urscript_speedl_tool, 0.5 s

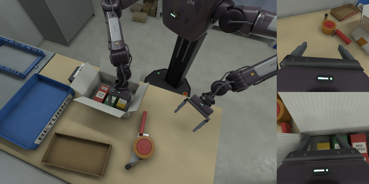R -106 758 321, -19 85 -49, -93 0 37, 90. L 234 696 226, -64 57 -52, -63 -1 78, 110. Base. Camera 834, 1 88 48, 100 -1 0

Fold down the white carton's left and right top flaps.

speedl(in_tool([0.006, -0.068, 0.007, 0.16, 0.00, -0.25]), a=5) # right
rq_move(47) # right
speedl(in_tool([0.000, 0.001, 0.000, 0.00, 0.00, 0.00]), a=5) # left
rq_move(0) # left
set_base([0.000, 0.000, 0.000])
